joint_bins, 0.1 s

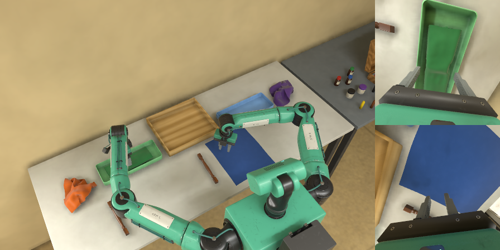R joints 95 33 -94 104 -86 88 -60, 560 -109 73, 0 -1 -100, -75 -66 1, 35. L joints 90 39 -86 59 88 -93 114, 755 378 76, 0 0 -100, 100 6 0, 88. Torso joints 557. Base. Camera -326 536 1566, 58 -28 -77, -46 -89 -2

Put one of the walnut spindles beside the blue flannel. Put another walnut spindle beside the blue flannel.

128 126 128 128 128 128 124 81 129 133 129 135 128 126 124 197 128 128 128 128
